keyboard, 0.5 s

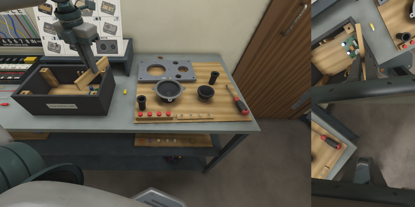R 462 343 261, 0 100 0, 50 0 -86, 32. L -248 330 453, 1 100 0, 93 -1 -36, 11. Base. Camera 1322, 0 77 64, 100 0 0

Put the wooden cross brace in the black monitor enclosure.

L> a103 r4 w14 q16 x10
